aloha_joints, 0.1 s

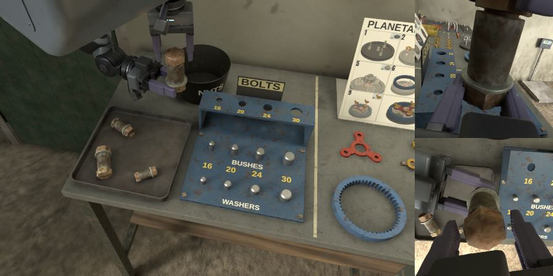R joints 77 -10 -110 99 -74 -16 154, 257 96 287, 0 0 -100, 71 -71 0, 63. L joints -9 37 -42 78 -35 48 -5, 256 96 187, 26 -96 -1, -96 -26 0, 44. Torso joints 747. Base. Camera -185 -409 804, 46 42 -78, 67 -74 1
[-0.149, 0.654, -0.731, 1.356, -0.607, 0.842, -0.093, 0.47, 1.342, -0.180, -1.927, 1.724, -1.297, -0.272, 2.692, 0.67, 0.747, 0.000, 0.000, 0.000]

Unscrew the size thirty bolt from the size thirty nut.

[-0.148, 0.654, -0.730, 1.356, -0.608, 0.849, -0.093, 0.37, 1.342, -0.180, -1.927, 1.722, -1.297, -0.272, 2.689, 0.38, 0.747, 0.000, 0.000, 0.000]
